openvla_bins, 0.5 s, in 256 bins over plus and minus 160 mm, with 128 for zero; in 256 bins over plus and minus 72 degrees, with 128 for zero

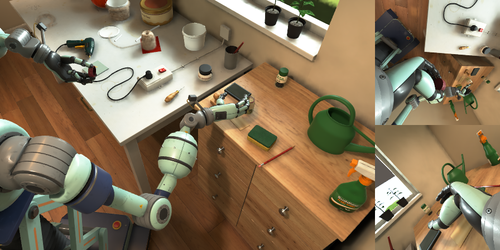R 180 -107 1054, 42 -56 71, 90 21 -37, 62, tips 15 8 124, 21 86 126, 4 85 126, -12 86 122. L -324 -181 932, 99 13 -3, 6 -60 -80, 30, tips 15 -24 124, 24 -69 125, 6 -69 126, -10 -43 55. Camera 1708, -3 -62 -78

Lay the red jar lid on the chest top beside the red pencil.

59 110 97 120 106 100 167 128 128 128 128 128 128 128 128 128 128 128 128 128 128 128 128 128 128 38 129 129 128 128 128 128 128 128 128 128 128 128
